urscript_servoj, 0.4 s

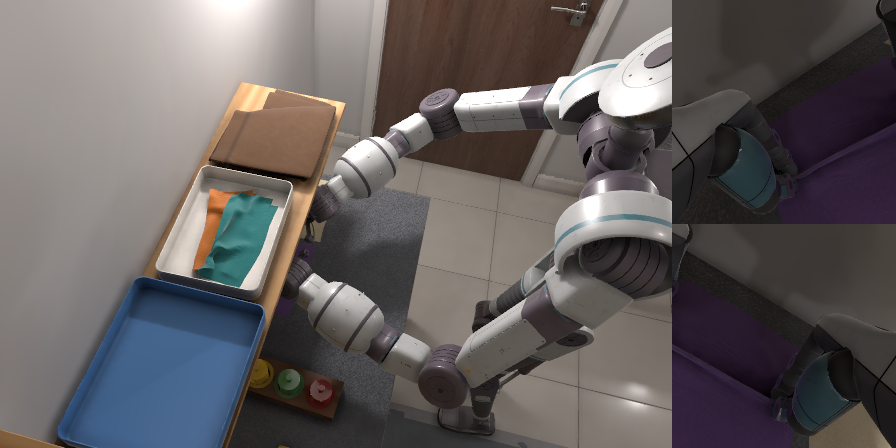R joints 58 25 -77 79 21 -59 70, 757 -27 20, 1 4 -100, 100 -5 1, 0, tips 22 41 153, 29 58 153, 7 56 152. L joints 33 18 -27 80 15 -60 22, 768 161 20, 2 -4 -100, -100 5 -2, 0, tips 21 -41 152, 29 -58 153, 6 -56 151. Torso joints 569. Base. Camera 420 898 1522, 10 -57 -82, -97 -23 4
servoj([1.0059, 0.4288, -1.3427, 1.3748, 0.3752, -1.0365, 1.2202]) # right
rq_move(255) # right
set_thumb([0.022, 0.041, 0.153]) # right
set_index([0.029, 0.058, 0.153]) # right
set_middle([0.007, 0.056, 0.152]) # right
servoj([0.5705, 0.3160, -0.4677, 1.3970, 0.2683, -1.0484, 0.3815]) # left
rq_move(255) # left
set_thumb([0.021, -0.041, 0.152]) # left
set_index([0.029, -0.058, 0.153]) # left
set_middle([0.006, -0.056, 0.151]) # left
set_torso([0.569])
set_base([0.000, 0.000, 0.0000])

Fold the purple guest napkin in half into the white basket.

servoj([0.9961, 0.4487, -1.3352, 1.4266, 0.3149, -1.0467, 1.2575]) # right
set_thumb([0.025, 0.070, 0.142]) # right
set_index([0.029, 0.041, 0.146]) # right
set_middle([0.007, 0.051, 0.150]) # right
servoj([0.5487, 0.3266, -0.4566, 1.4493, 0.2515, -1.0318, 0.3954]) # left
set_thumb([0.024, -0.068, 0.142]) # left
set_index([0.029, -0.040, 0.145]) # left
set_middle([0.007, -0.051, 0.149]) # left
